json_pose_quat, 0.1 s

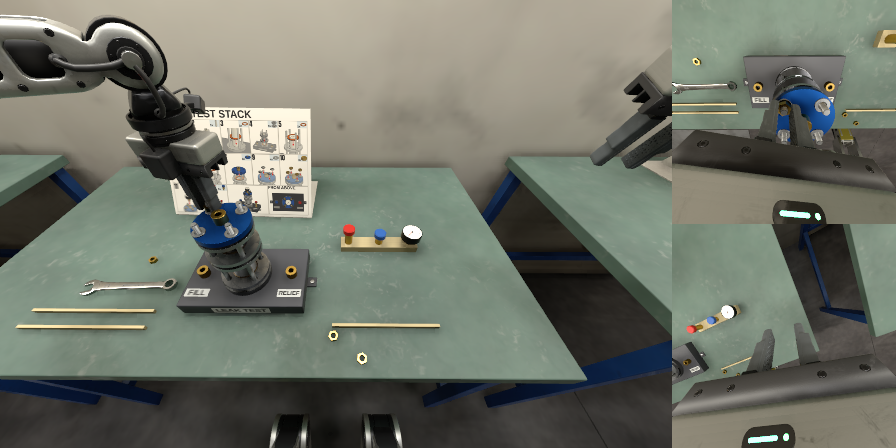R 401 -390 1125, 25 -5 -97, -20 -98 0, 29. L 420 224 1026, -1 0 -100, -24 -97 0, 16. Base. Head 0 46. Camera 121 0 1280, 70 0 -72, 0 -100 0
{"right": {"position": [0.401, -0.390, 1.125], "rotation": [0.014, 0.987, -0.099, 0.129], "gripper": 0.029}, "left": {"position": [0.420, 0.224, 1.026], "rotation": [0.001, 0.993, -0.121, -0.003], "gripper": 0.016}, "base": [0.000, 0.000, 0.000], "head": [-0.001, 0.800]}

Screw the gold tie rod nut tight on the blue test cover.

{"left": {"rotation": [0.000, 0.940, -0.341, -0.003], "gripper": 0.013}, "head": [0.000, 0.800]}
